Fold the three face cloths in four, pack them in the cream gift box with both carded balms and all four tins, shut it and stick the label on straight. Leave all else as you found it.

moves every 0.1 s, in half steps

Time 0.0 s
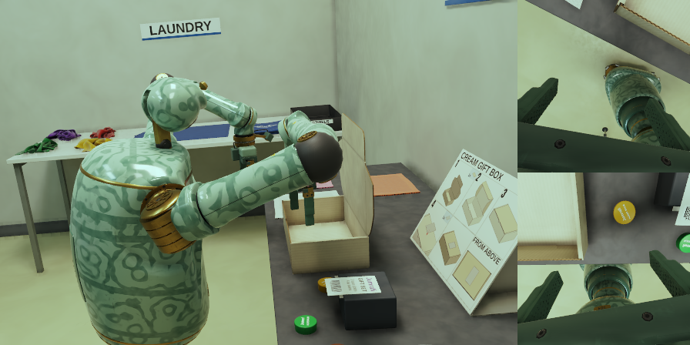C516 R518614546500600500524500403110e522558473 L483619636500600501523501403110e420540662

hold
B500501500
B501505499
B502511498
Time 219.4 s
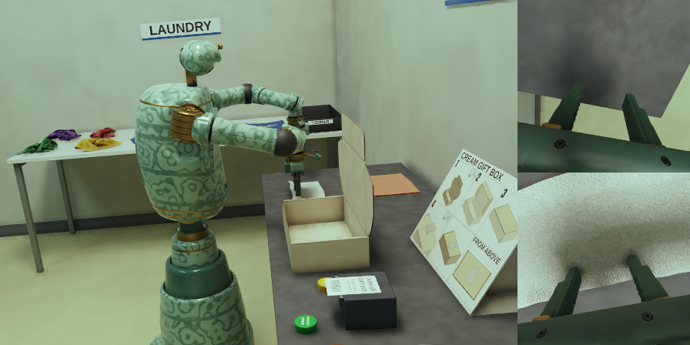C516 R526657720500600500502500400060e512590649 L531635784500600500400500498050e481571835

R500504500500500500503
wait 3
R497504500
hold
R499504499500500500492
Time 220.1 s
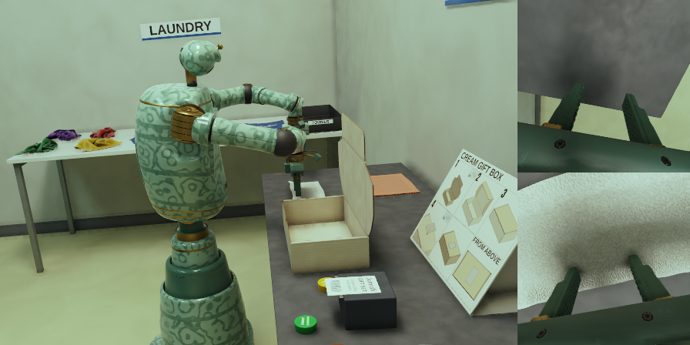C516 R526657720500600500502500400058e512590649 L531635784500600500400500498050e481571835

hold
R500506500
hold
R499504499500500500494
hold
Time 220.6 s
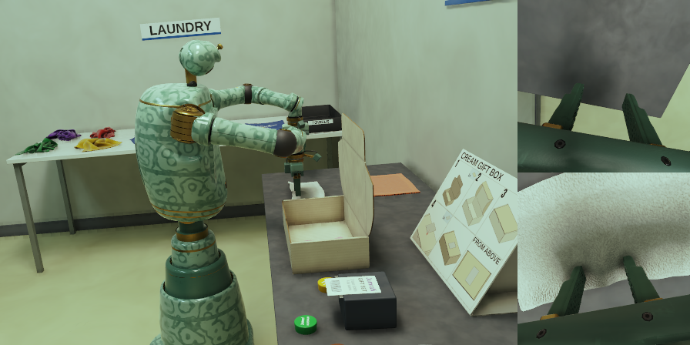C516 R526657720500600500502500400049e512591649 L531635784500600500400500498050e481571835

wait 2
R499504499500500500494
hold
R499506499
hold
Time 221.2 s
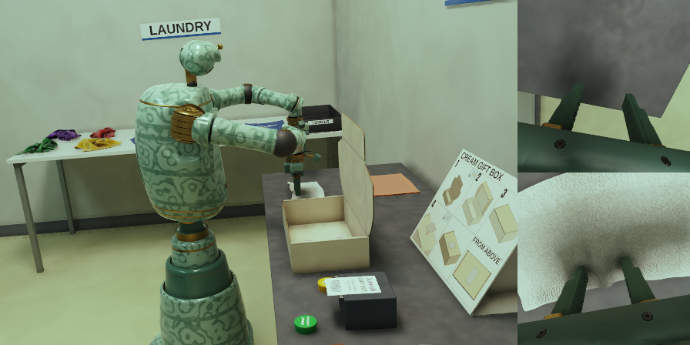C516 R526658720500600501502501400043e512591649 L531635784500600500400500498050e481571835

R499504499499500501493
hold
hold
hold
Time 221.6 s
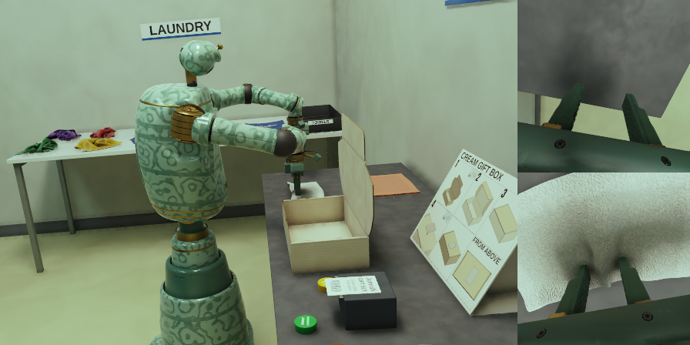C516 R526657720499600500502500400037e512591649 L531635784500600500400500498050e481571835

R499506499500498500494
hold
hold
hold
R499504499500500500493
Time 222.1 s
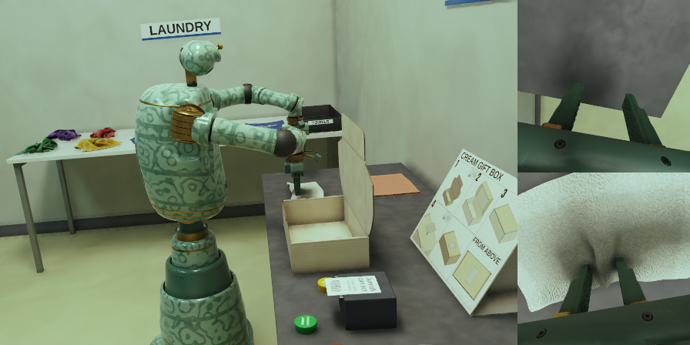C516 R526658720500600500502500400032e512591649 L531635784500600500400500498050e481571835

hold
hold
R499506499
R500506500499500501493
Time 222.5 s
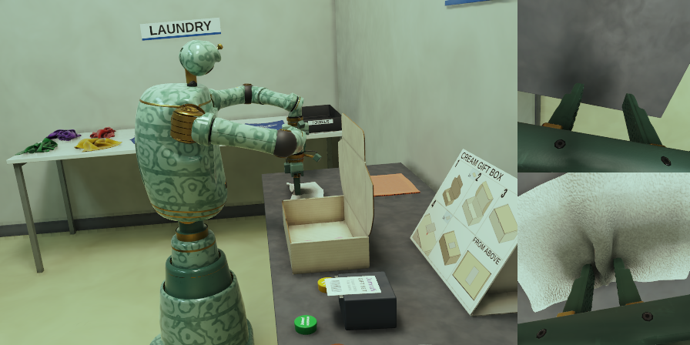C516 R526658720500600501502501400020e512591649 L531635784500600500400500498050e481571835

hold
hold
R499504499
R499504499500500500490
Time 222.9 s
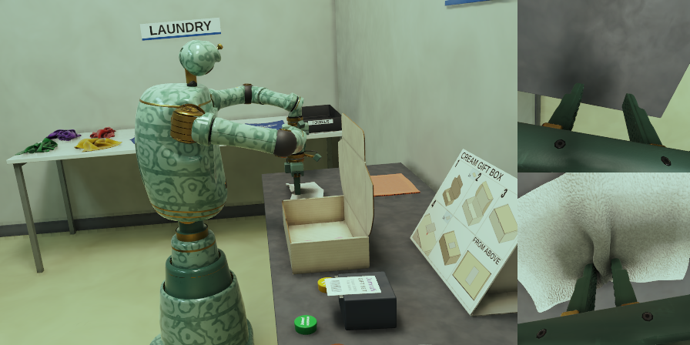C516 R526657720499600500502500400013e512591649 L531635784500600500400500498050e481571835

R499506499500500500490
R499506499500500500494
R499504499500500500494
R499506499500500500495
R499506499500500500495
R499504499500500500495
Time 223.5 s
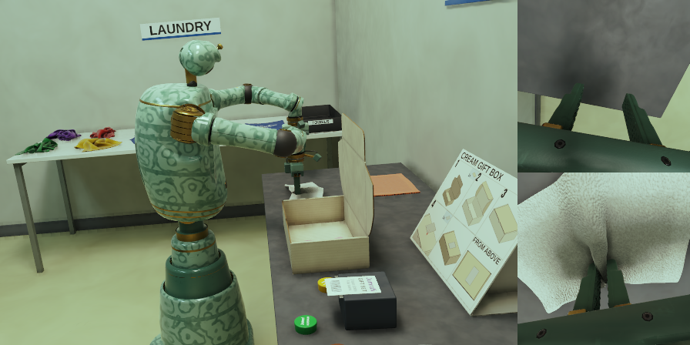C516 R526657720499600500502501400010e512591649 L531635784500600500400500498050e481571835

hold
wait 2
R500486500
R500472500499500499500
R500462500
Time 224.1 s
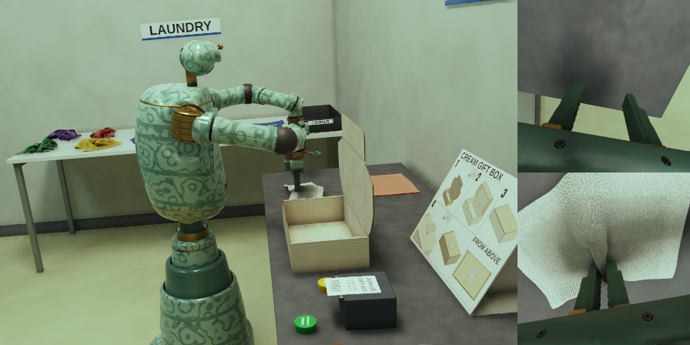C516 R526654720500600500502500400010e513589649 L531635784500600500400500498050e481571835

R499456501
R500450503
R500446506
R500444508501498499500
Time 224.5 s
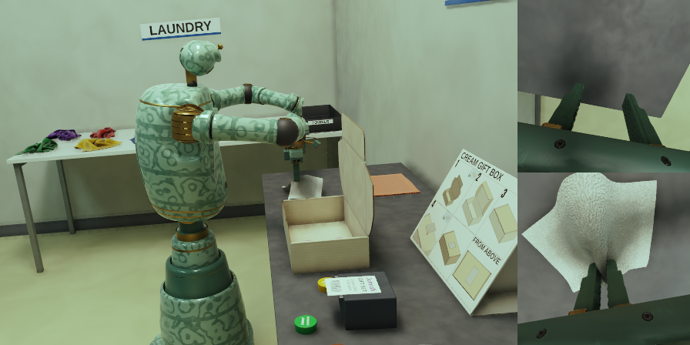C516 R526643721500600500502500400010e514582649 L531635784500600500400500498050e481571835

R498444513504498499500
R499444517506500500500
R499448520507500502500
R499452523507500502500
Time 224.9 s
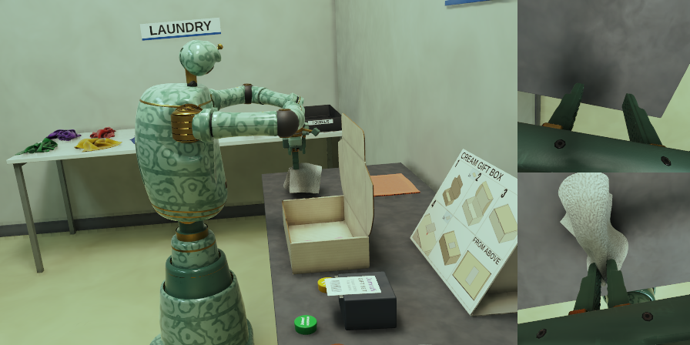C516 R526632724500600505502505400010e515575650 L531635784500600500400500498050e481571835

R499456525506500500500
R499460525506500500500
R498468521506500500500
R498480513e500498506
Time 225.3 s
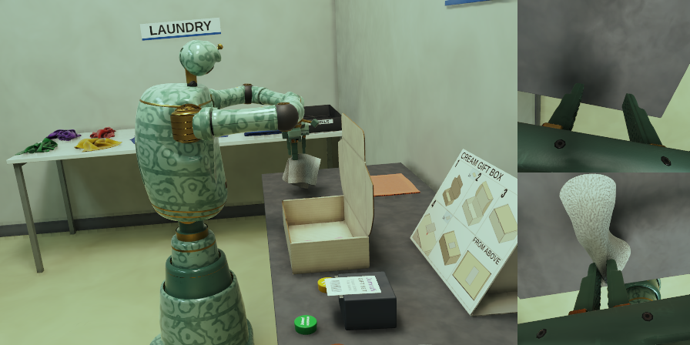C516 R526624729500600508502508400010e515570652 L531635784500600500400500498050e481571835

hold
hold
hold
hold
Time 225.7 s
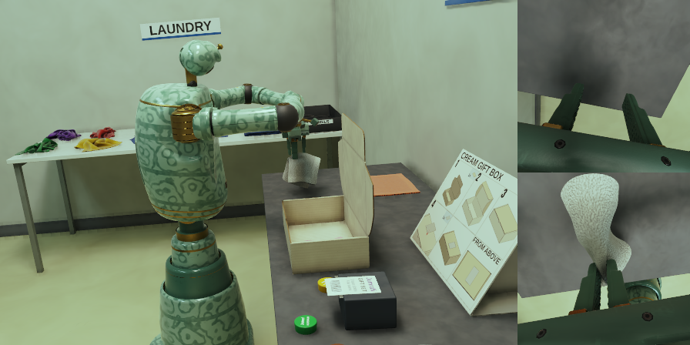C516 R526624729500600508502508400010e515570653 L531635784500600500400500498050e481571835

hold
R499508499510500499500
R500518497518500499500
R500522494523500501500
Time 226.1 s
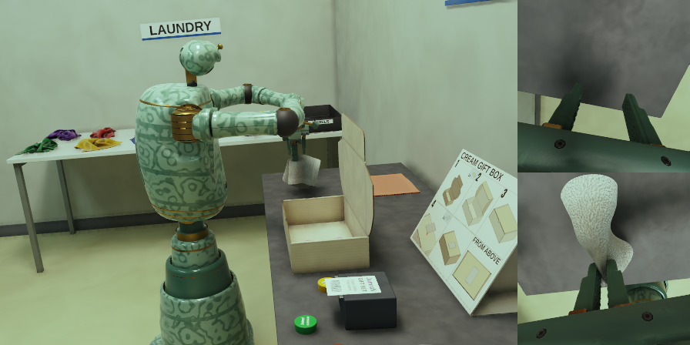C516 R526627729500599516502516401009e515574649 L531635784500600500400500498050e481571835

R500520494523500501500
R499518496524500500500
R497518494524500500500
R499516490520500501500
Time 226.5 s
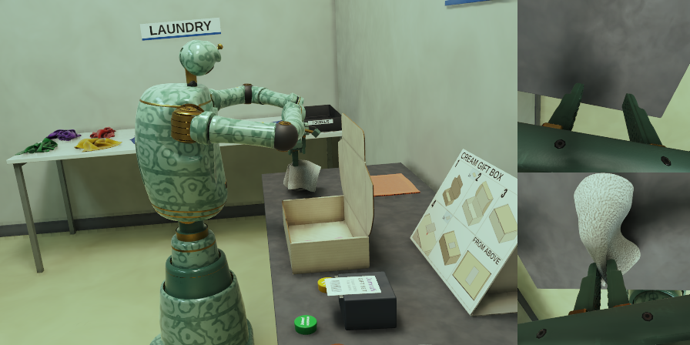C516 R526631728500595532502532405009e513583640 L531635784500600500400500498050e481571835

R501514486516500499500
R499512482511500500500
R497512479511500500500
R498512474511500500500
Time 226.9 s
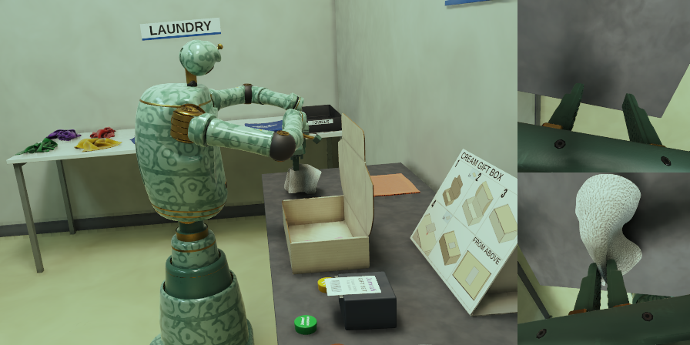C516 R526633724500592540502540408009e510589632 L531635784500600500400500498050e481571835

R498512472510500502500
R500510470510500502500
R501510469511500500500
R500510467511500500500
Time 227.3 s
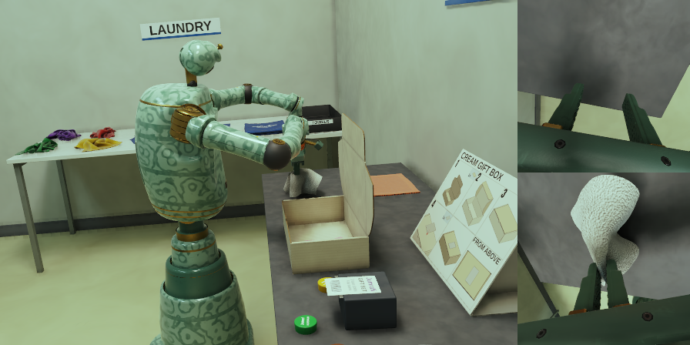C516 R526636717500588547502547412009e506593623 L531635784500600500400500498050e481571835

R499512466511500500500
R498514469508500500500
R498516469507500502500
R500516470506500500500
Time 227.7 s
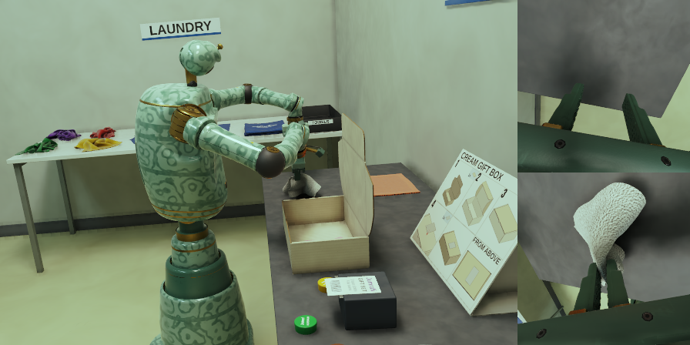C516 R526639710499586552502552414009e500597615 L531635784500600500400500498050e481571835

R501516469506500500500
R498516469506500500500
R498516469506500500500
R500516470506500500500
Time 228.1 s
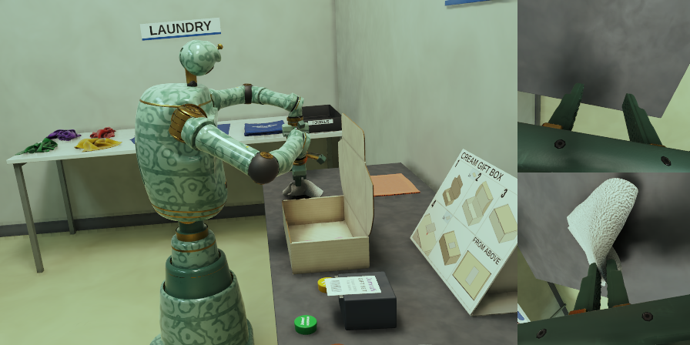C516 R526643704499584555502555416009e495599609 L531635784500600500400500498050e481571835

R500516470506500500500
R500516473506500500500
R498516474
R501514475503500500500
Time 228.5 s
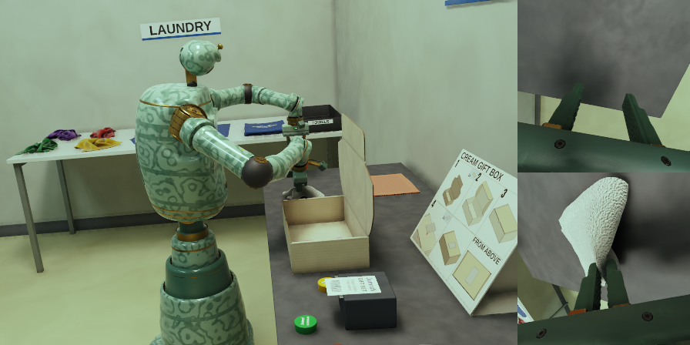C516 R526646698499582557502557418009e490601604 L531635784500600500400500498050e481571835

R501516475
R500516476
R498514477
R499514479
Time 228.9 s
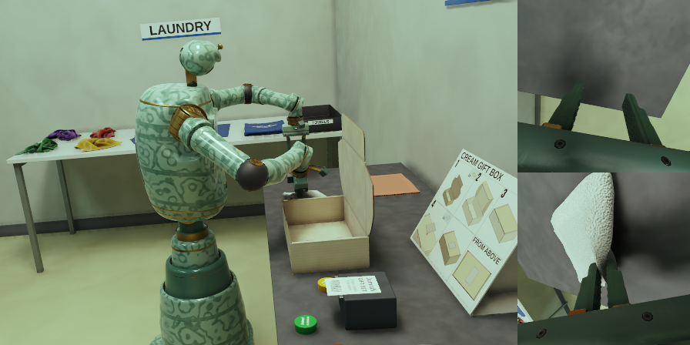C516 R527650693499582557502557418009e487601601 L531635784500600500400500498050e481571835

R499514479
R499514482
R499512482
R499512482
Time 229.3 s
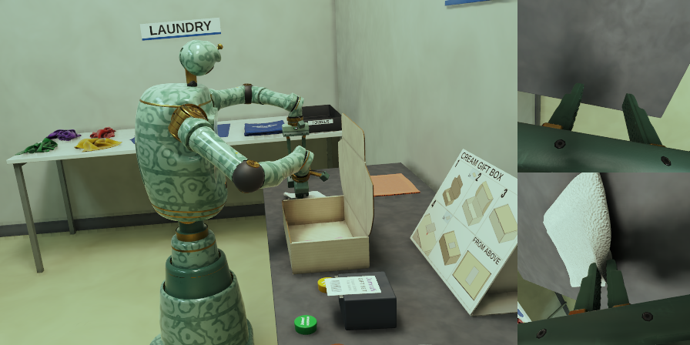C516 R527653689499582557502557418009e484602599 L531635784500600500400500498050e481571835

R499512482
R499508490
hold
hold
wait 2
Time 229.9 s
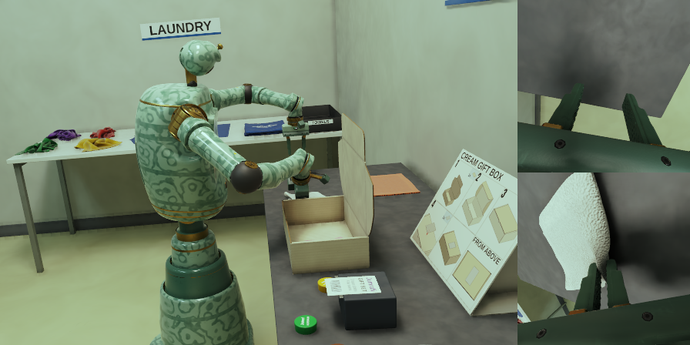C516 R527654687499582557502558418009e483602598 L531635784500600500400500498050e481571835

R499498499500500500510
R499498499500500500517
R500498497
R500498497
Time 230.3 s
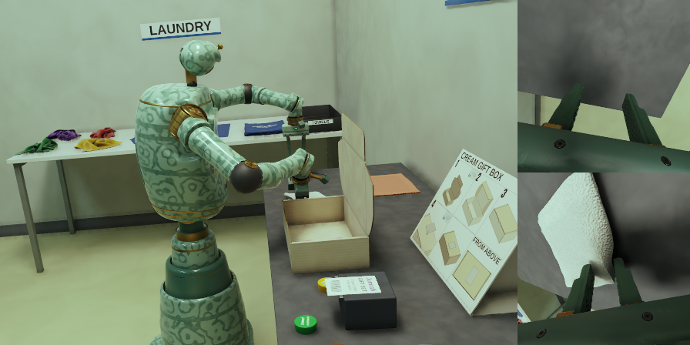C516 R527654687499582557502557418026e483602597 L531635784500600500400500498050e481571835

hold
R499498499
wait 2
R499482490500500500507
R499464479499500499513
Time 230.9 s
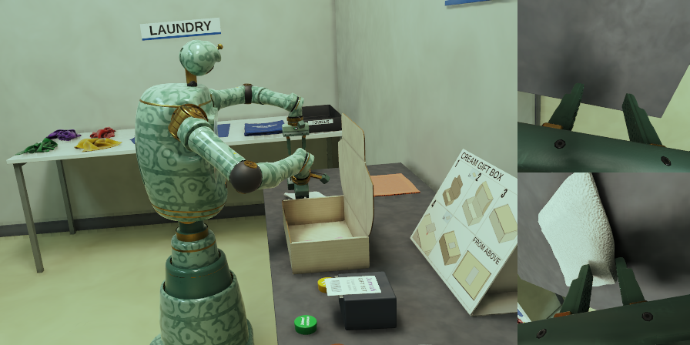C516 R527653686499582558502558418033e482601597 L531635784500600500400500498050e481571835

R499454482492500500500
R499454493482500501506
R497454506474500502500
R497452511470500500506
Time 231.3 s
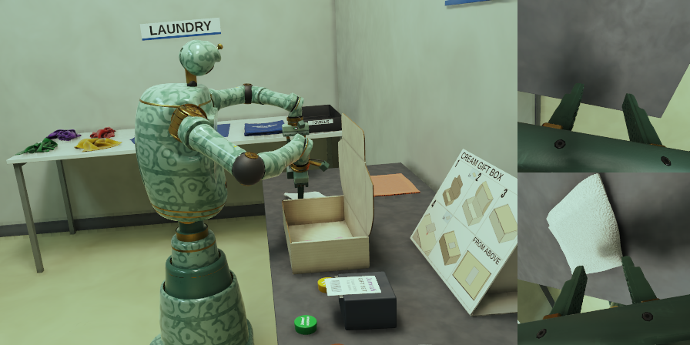C516 R526643684499588548502548412045e486594597 L531635784500600500400500498050e481571835

R497452514467500500500
R495456518466500499506
R496462522466500499500
R496468528469500499505
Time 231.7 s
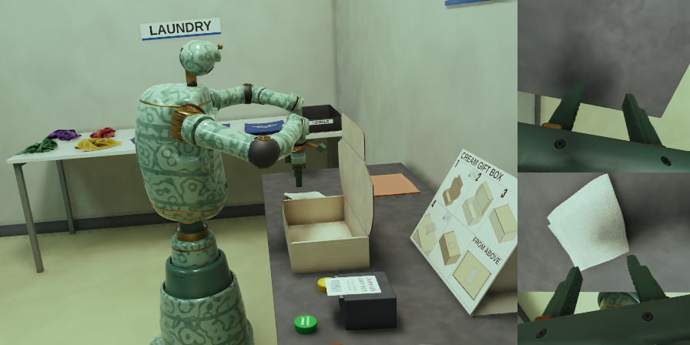C516 R525634688500597526502526403057e498585606 L531635784500600500400500498050e481571835

R496474528470500500500
R496478531472500499504
R496482531475500499500
R495486529480500499500
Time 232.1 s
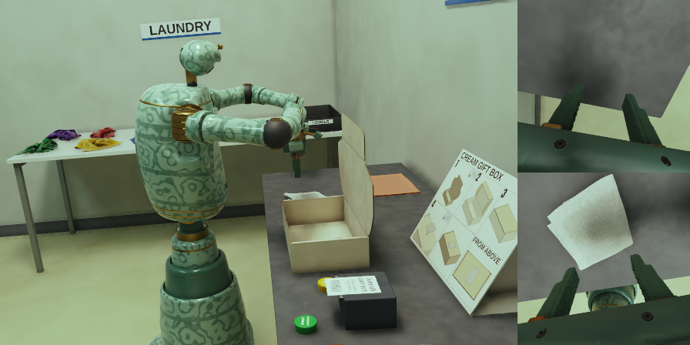C516 R525629694500600505501505400066e508575620 L531635784500600500400500498050e481571835

R495492518489500500500e515486537
hold
hold
hold
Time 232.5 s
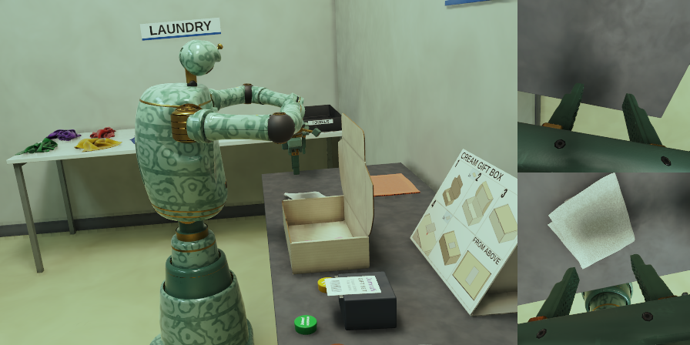C516 R524628696500600500501500400066e510573625 L531635784500600500400500498050e481571835

R506518503500494500500
R511540503500486500500
R515556505500482500500
R518562505500480500500
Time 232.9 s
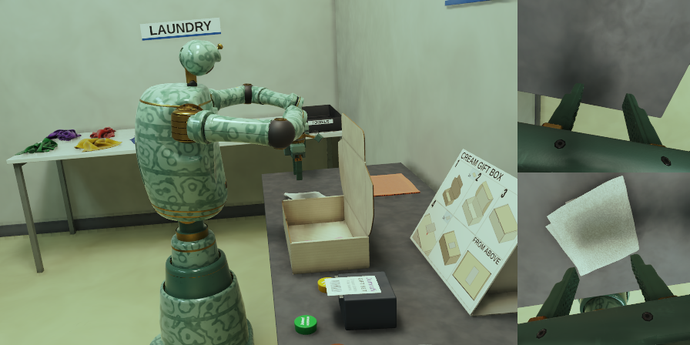C516 R527636697500600500509500400066e510579626 L531635784500600500400500498050e481571835

R518564505500478500500
R517564504500480500500
R515558505501482499500
R513548505501484499500
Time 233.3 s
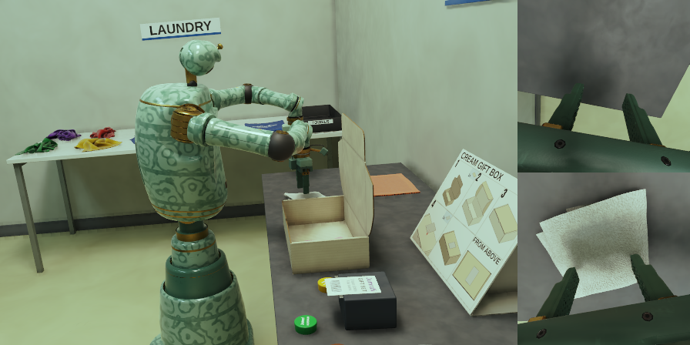C516 R530649698500600500524500403066e509589629 L531635784500600500400500498050e481571835

R507526502e494528505
R503508500500498500500
hold
hold
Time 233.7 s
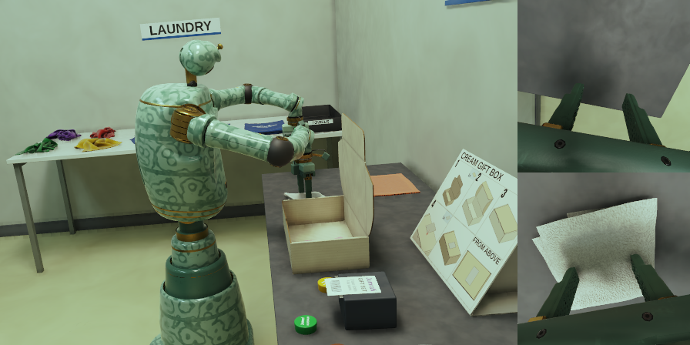C516 R532653698500600500528500404066e508593629 L531635784500600500400500498050e481571835

hold
R499502499
R499504499
R497506500
R499506501
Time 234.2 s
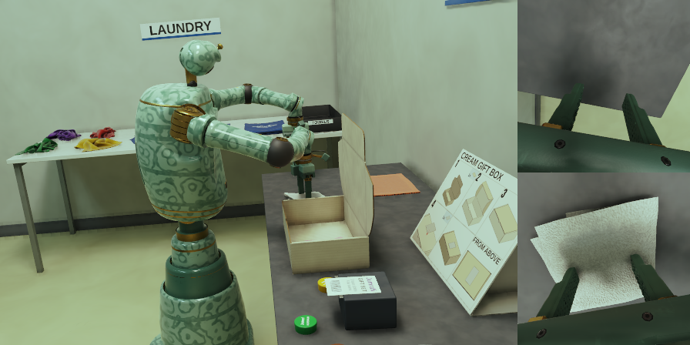C516 R531654698500600500528500404066e508593629 L531635784500600500400500498050e481571835

R500506500
R500504500
R499504499
R499506499
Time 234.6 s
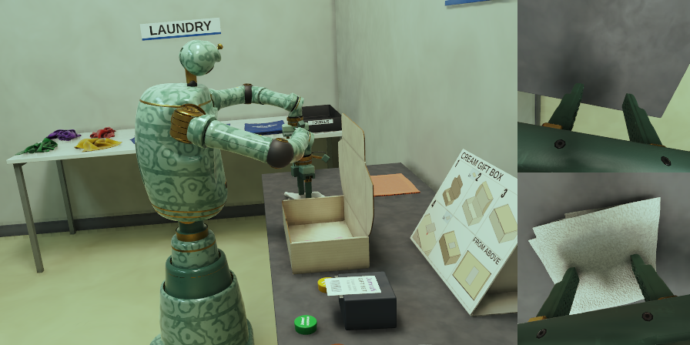C516 R531655698500600500527500404066e508594630 L531635784500600500400500498050e481571835

hold
hold
R500502500
R500504500
hold
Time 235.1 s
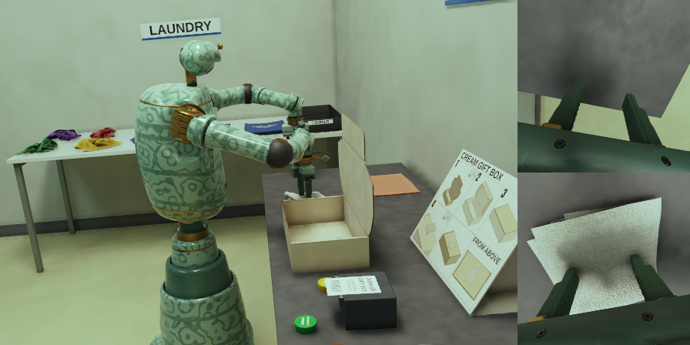C516 R531656698500600500527500404066e508594630 L531635784500600500400500498050e481571835

R499504499
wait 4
R500504500
R500504500500500500492
hold
R497504500
R497506500
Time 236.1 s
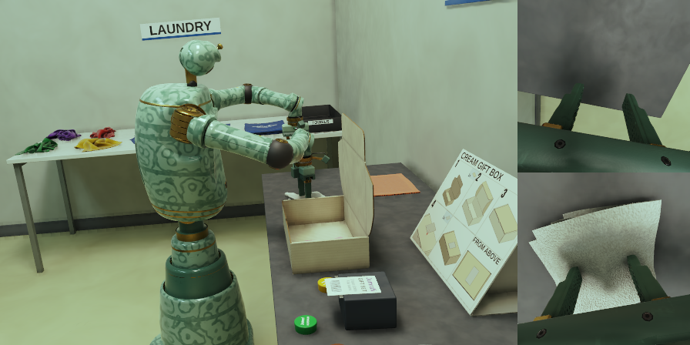C516 R531656698500600500527500404059e508595630 L531635784500600500400500498050e481571835

R499506499500498500494
hold
R499504499500500500493
hold
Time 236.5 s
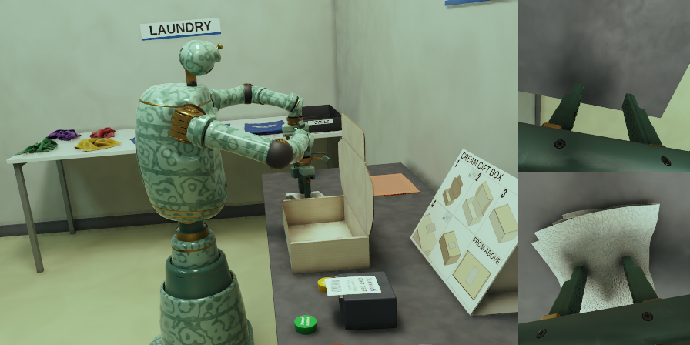C516 R531656698500600500528500404047e508595629 L531635784500600500400500498050e481571835

R500506500500500500494
hold
R499504499500500500493
hold
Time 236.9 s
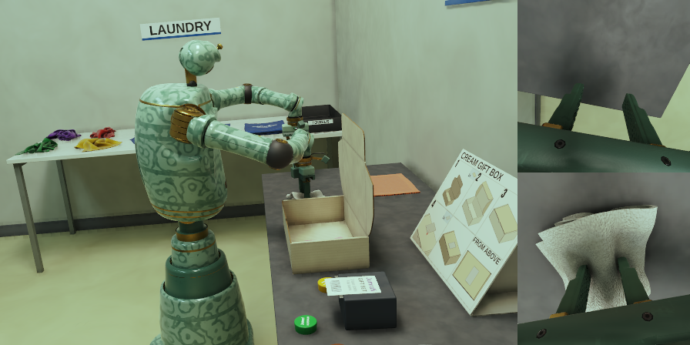C516 R531656698500600500528500404036e508595629 L531635784500600500400500498050e481571835

R499506499500500500493
hold
R499506499499500501492
hold
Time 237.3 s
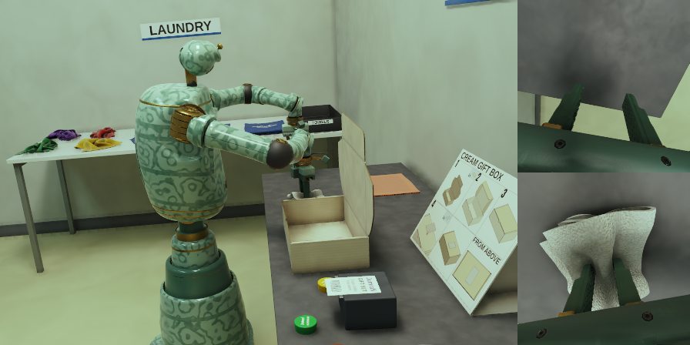C516 R532656698500600500528500404025e508595630 L531635784500600500400500498050e481571835

R500506500500500500490
R499506499500500500490
R497506500500500500490
R497506500500500500490
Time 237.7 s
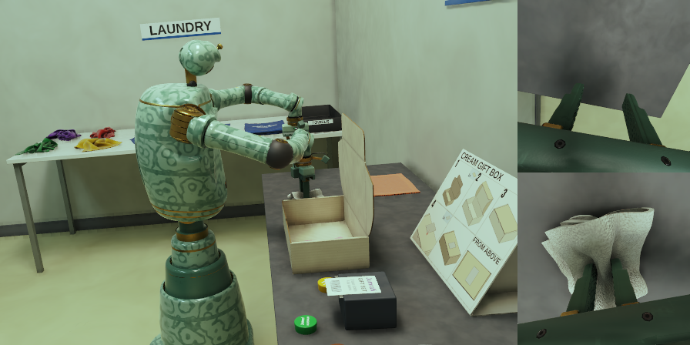C516 R532656698500600500528500404018e508595630 L531635784500600500400500498050e481571835

R499506499500500500491
R499506499500500503491
R499506499500500503491
hold
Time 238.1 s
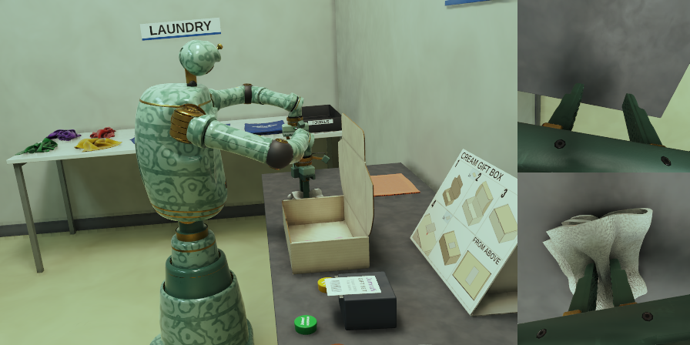C516 R532656698500600500528501404017e508595629 L531635784500600500400500498050e481571835

hold
hold
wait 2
R499478499
R499456499
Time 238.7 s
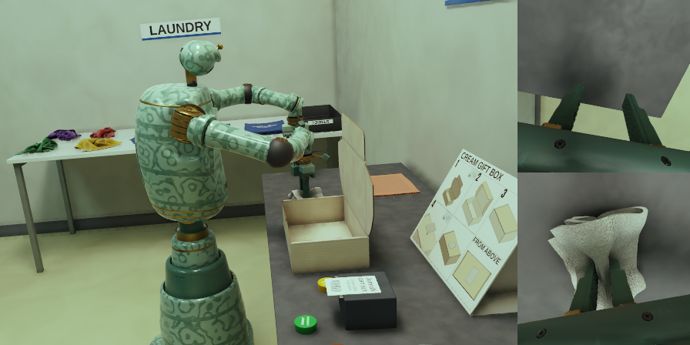C516 R531653698500600500528500404016e508593629 L531635784500600500400500498050e481571835

R499444499499502499500
R497442497
R499442496
R499444496
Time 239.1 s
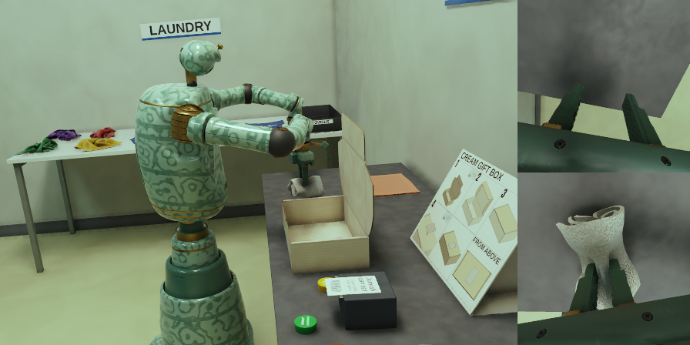C516 R531641698500600500527500404016e510585628 L531635784500600500400500498050e481571835

R499446493
R499448490
R499448484500502500500
R500448476500504500500
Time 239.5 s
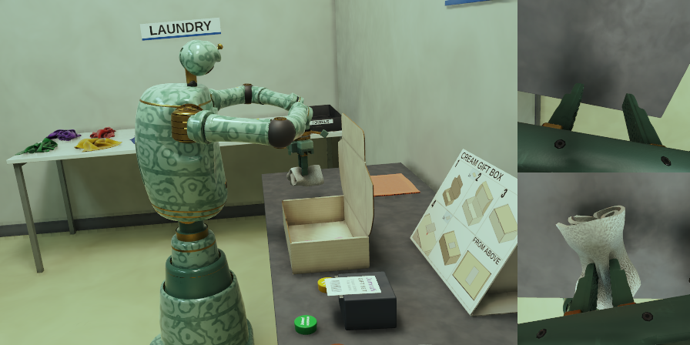C516 R531630695501600500527500404016e510577626 L531635784500600500400500498050e481571835

R500448462499506501500e490470468
R501450448499506501500
R500452435500506500500
R502454425500508500500
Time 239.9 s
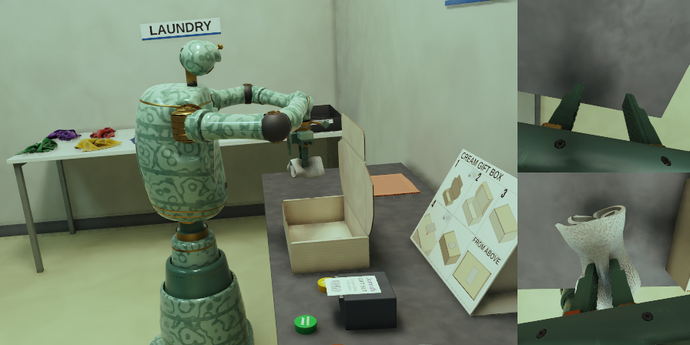C516 R531619683501600500523500403016e506571617 L531635784500600500400500498050e481571835

R500462421
R502472419499506501500
R502484419499508501500
R500494421500508500500
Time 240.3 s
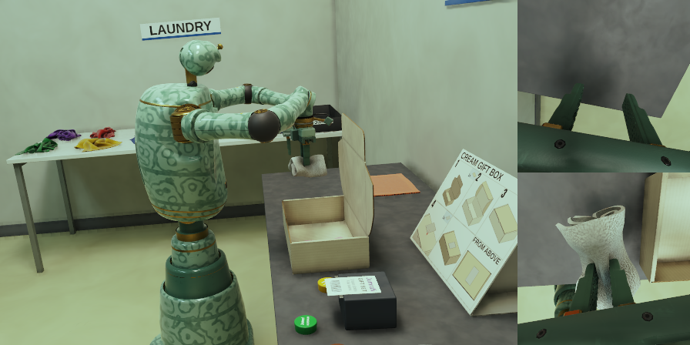C516 R532614666500600500519500402016e498567604 L531635784500600500400500498050e481571835

R502498419500508500500
R502498417500508500500
R502498414499508501500
R501498412499508501500
